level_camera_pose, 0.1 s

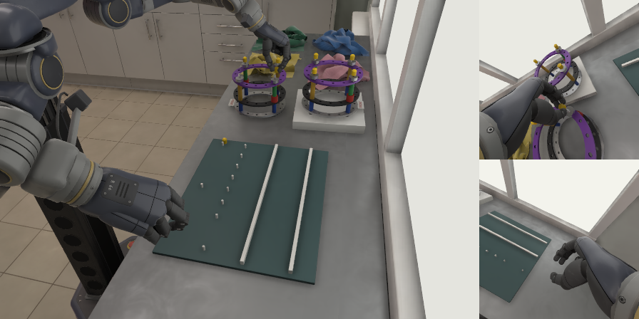R -141 409 382, 6 94 34, 99 0 -17, 24, tips 15 27 125, 24 66 125, 7 67 125, -10 40 66, -22 39 60. L 91 467 1054, 0 100 -1, -100 0 0, 6, tips 16 -37 124, 24 -59 125, 6 -57 125, -10 -43 56, -22 -42 51. Base. Camera 641, -3 62 79, 100 4 0
R465602346506594534599500483024t500500500i500500500m500500500r500500500l500500500 L523617513500600499400500500006t500500500i500500500m500500500r500500500l500500500 B500500500

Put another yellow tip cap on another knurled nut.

Ri500501500m500501500 L523618513500600500400500500000t501489496i499506498m500506497
